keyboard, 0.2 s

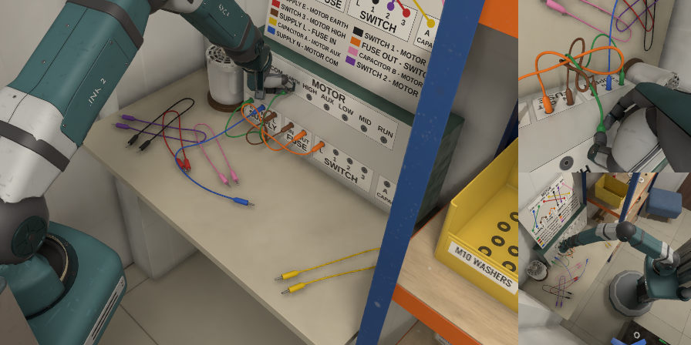R 74 734 1023, 80 53 27, -58 59 56, 1, tips 20 35 107, 19 57 108, 6 46 63. Base. Camera 1717, 1 70 72, 100 -1 0

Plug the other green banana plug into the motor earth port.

> x1 thumb 0 -9 7 index -2 8 8
